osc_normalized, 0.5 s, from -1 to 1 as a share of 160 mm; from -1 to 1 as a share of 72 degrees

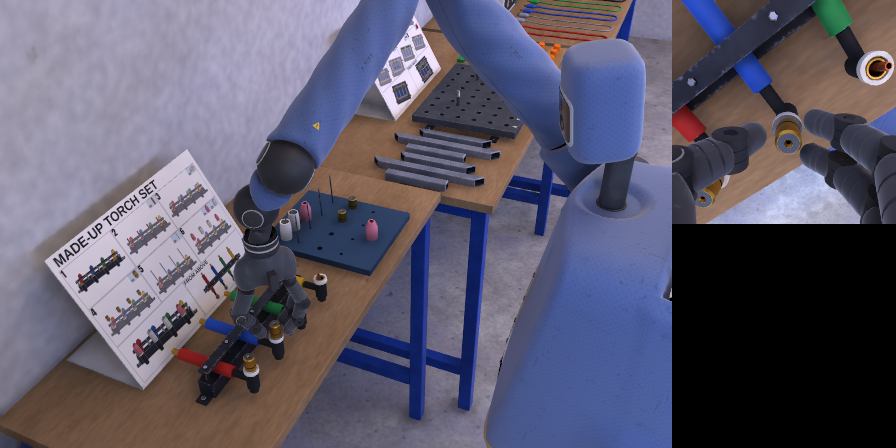R 561 217 86, 0 0 -100, -57 -82 0, 28, tips 0 -26 176, 15 25 178, -15 24 178. Base. Camera -79 963 998, 45 -68 -58, -86 -52 -5

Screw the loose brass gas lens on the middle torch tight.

[-0.020, 0.003, 0.000, -0.004, -0.001, 0.771, 0.64, 0.000, 0.000, 0.000, 0.000, 0.000, 0.000, 0.000, 0.000, 0.000, 0.000, 0.000, 0.000]
